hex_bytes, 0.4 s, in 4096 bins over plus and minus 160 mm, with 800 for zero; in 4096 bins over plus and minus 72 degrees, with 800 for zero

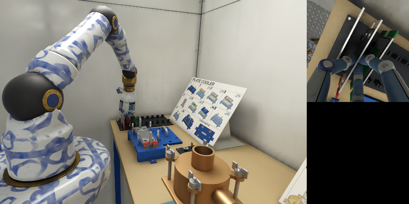R -135 320 948, -7 98 19, 95 0 32, 4, tips 0 -12 147, 8 5 148, -7 5 148. Base. Camera 1232, 1 25 97, 100 -2 0

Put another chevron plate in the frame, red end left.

80E8007CA800800800D7C80093073A6BF7406E493E7396D8800800800
